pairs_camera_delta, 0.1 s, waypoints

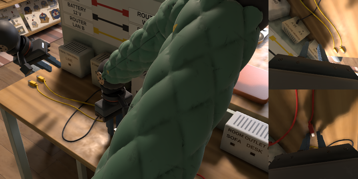R -61 123 1022, -1 80 60, -74 40 -55, 24. L -272 -78 1085, 49 35 80, -87 31 39, 30. Base. Camera 721, 1 -80 -60

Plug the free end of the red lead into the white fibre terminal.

R: position x=+0 y=+0 z=+0 rotation rx=+0.1 ry=-0.4 rz=-0.1 grip=-24 | L: position x=+0 y=+0 z=+1 | base forward=+0 left=+0 turn_left=+0.0
